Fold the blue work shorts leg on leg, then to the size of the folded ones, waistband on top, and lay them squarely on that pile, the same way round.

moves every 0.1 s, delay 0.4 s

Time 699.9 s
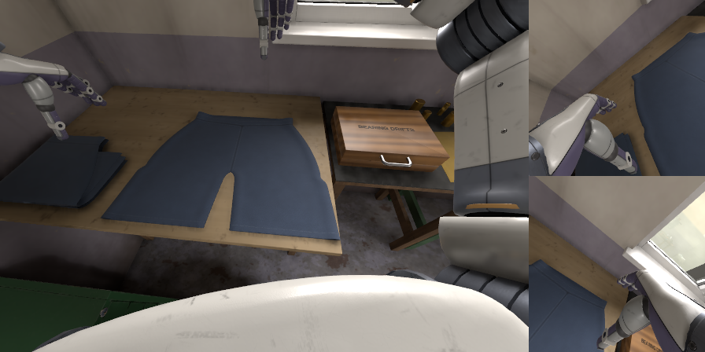C554 R503540374500600501512499599096t515488623i521606624m504606625r487607622l472604602e575517319 L402560335500600500488500401096t515512623i521394624m504394625r487393622l472396602e367568260 E491554

R527500498500505500500 L522500516500505500500 B500500525
R528500497500505500500 L522500515501505500500 B500500525
R528500496500505500500 L523500515501505500500 B500500525
R528500496500505500500 L523500515500505500500 B500500525
R527500496500505500500 L523500514500505500500 B500500525
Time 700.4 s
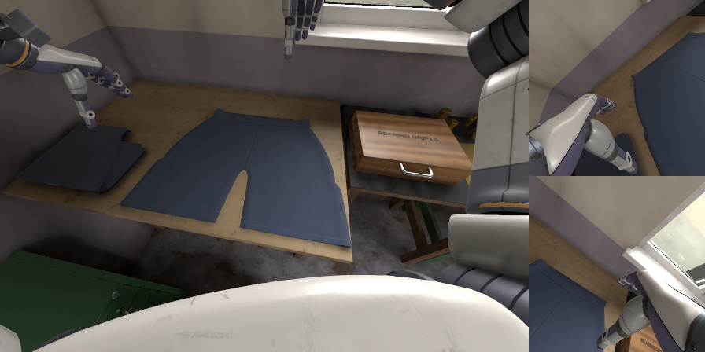C554 R518540373500600500521500598096t515488623i521606624m504606625r487607622l472604602e585518316 L413560343500600499479499402096t515512623i521394624m504394625r487393622l472396602e373568271 E491554

R527500495500505500500 L523500514500505500500 B500500525
R526500495500505500500 L523500513500505500500 B500500524
R525500494500505500500 L522500512500504500500 B500500524
R524500494500505500500 L522500511500504500500 B500500523
R523500494500504500500 L522500510500505500500 B500500522
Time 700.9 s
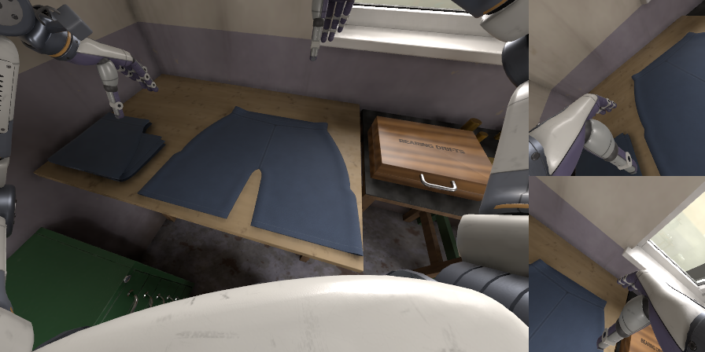C554 R532540371500600500530500595096t515488623i521606624m504606625r487607622l472604602e595520311 L426560351500600500470500405096t515512623i521394624m504394625r487393622l472396602e381568281 E491554

R523500494499504500500 L521500510500505500500 B500500521
R522500493499504500500 L520500510500504500500 B500500521
R521500493500504500500 L520500509501504500500 B500500520
R520500494500504499500 L519500508501504499500 B500500519
R518500494500504499500 L518500506500503500500 B500500518
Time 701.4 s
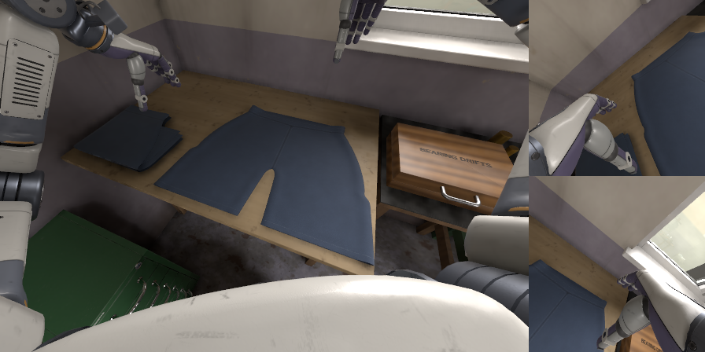C554 R545540367500600500538500593096t515488623i521606624m504606625r487607622l472604602e604522306 L437560357500600499462499408096t515512623i521394624m504394625r487393622l472396602e388567289 E491554

R517500494500503500500 L517500506500503500500 B500500517
R516500494500503500500 L515500506500503500500 B500500515
R515500494500503500500 L514500505500503500500 B500500514
R513500495500503500500 L513500504500503500500 B500500513
R511500495500502500500 L512500504 B500500511
